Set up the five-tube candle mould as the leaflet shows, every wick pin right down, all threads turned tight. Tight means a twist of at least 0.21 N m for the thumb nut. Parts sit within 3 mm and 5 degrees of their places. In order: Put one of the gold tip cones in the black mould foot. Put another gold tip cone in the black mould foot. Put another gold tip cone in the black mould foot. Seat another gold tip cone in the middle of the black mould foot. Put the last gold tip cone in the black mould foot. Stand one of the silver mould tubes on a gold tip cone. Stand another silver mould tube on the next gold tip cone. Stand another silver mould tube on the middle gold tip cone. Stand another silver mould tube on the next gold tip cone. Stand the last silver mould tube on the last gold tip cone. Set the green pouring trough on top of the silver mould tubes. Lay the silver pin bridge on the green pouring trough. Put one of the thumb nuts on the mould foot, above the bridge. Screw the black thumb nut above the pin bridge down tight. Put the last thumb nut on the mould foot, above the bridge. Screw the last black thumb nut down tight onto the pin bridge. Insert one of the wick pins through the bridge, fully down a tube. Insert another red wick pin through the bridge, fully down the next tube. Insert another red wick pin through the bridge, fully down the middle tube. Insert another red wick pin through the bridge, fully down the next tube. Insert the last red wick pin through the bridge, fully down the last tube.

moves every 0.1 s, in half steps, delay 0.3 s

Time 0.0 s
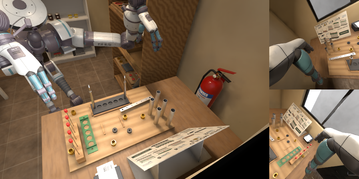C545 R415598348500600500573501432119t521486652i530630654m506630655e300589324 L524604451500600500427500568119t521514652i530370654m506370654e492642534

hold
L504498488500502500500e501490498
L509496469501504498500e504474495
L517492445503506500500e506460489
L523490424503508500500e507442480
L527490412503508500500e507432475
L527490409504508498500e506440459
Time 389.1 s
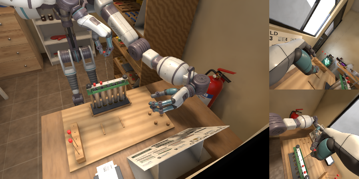C545 R466593408502600502593499464003t521545653i533566655m509571655e336506379 L530631364408535515521513597042t522473653i530411655m506411654e513621464

hold
hold
hold
hold
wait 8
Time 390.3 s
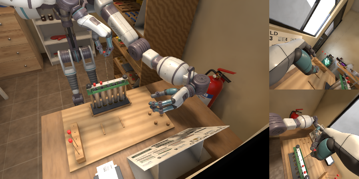C545 R466593408502600502593499464003t521545653i533566655m509571655e336506379 L530631364408535515521513597042t522473653i530411655m506411654e513621464

hold
hold
hold
hold
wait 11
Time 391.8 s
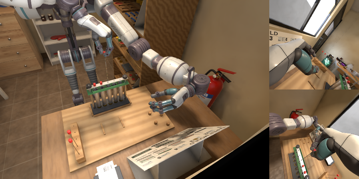C545 R466593408502600502593499464003t521545653i533566655m509571655e336506379 L530631364408535515521513597042t522473653i530411655m506411654e513621464

hold
hold
hold
hold
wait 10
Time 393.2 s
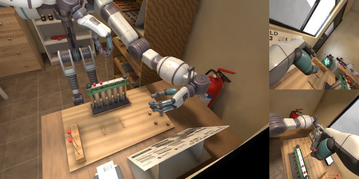C545 R466593408502600502593499464003t521545653i533566655m509571655e336506379 L530631364408535515521513597042t522473653i530411655m506411654e513621464

hold
hold
hold
hold
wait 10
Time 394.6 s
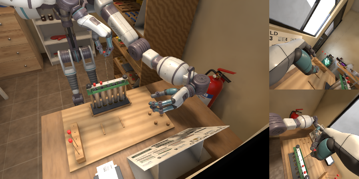C545 R466593408502600502593499464003t521545653i533566655m509571655e336506379 L530631364408535515521513597042t522473653i530411655m506411654e513621464

hold
hold
hold
hold
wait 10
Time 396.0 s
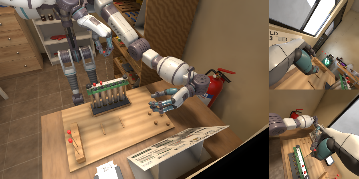C545 R466593408502600502593499464003t521545653i533566655m509571655e336506379 L530631364408535515521513597042t522473653i530411655m506411654e513621464

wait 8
R500518500e504502498
R500540500
R499564502498500499500
R497580500e514550478
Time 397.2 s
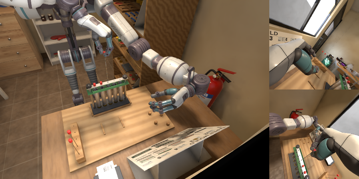C545 R466593408502600502593499464003t521545653i533566655m509571655e336506379 L530631364408535515521513597042t522473653i530411655m506411654e513621464

R497588500500500497500e515558477
R499588502e515562477
R499590502e517568478
R500586500e517566481
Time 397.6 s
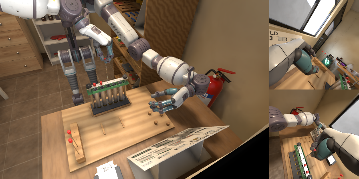C545 R465606408502600501593498464003t521545653i533566655m509571655e339512376 L530632364408535515521513597042t522473653i530411655m506411654e513621464

R500574500e514560485
R499564502e510552487
R500546500e506540492
R500540500e505534494
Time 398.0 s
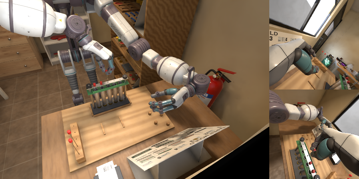C545 R465624408503600501593497464003t521545653i533566655m509571655e343526372 L530631364408535515521513597042t522473653i530411655m506411654e513621464

R499536502e505530494
R499532502e504526495
R500520500
hold
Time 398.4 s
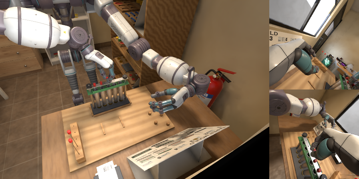C545 R465635408503600501593497463003t521545653i533566655m509571655e345535370 L530631364408535515521513597042t522473653i530411655m506411654e513621464

R500504500
hold
Rt501504499m500498499
Rt500501500i500499500m500499500
